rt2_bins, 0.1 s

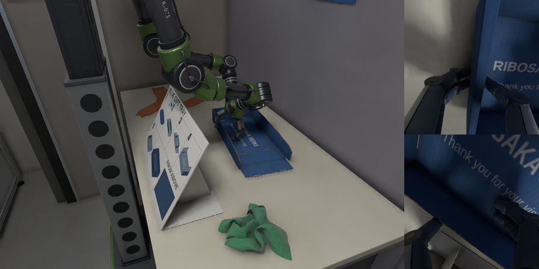R 365 -43 35, -27 18 -94, 57 -76 -31, 75, tips 0 -47 145, 12 46 146, -12 45 147. L 456 105 22, 0 -6 -100, -8 -99 6, 10, tips 0 19 143, 12 -8 145, -12 -8 145. Base. Camera -3 -937 625, 24 81 -53, 95 -30 -4

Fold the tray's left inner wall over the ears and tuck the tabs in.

0 128 128 128 128 128 128 100 128 128 128 128 128 128 128 128 128 128 129 128 128 128 128 254 128 127 128 128 128 128 128 129 128 128 128 128
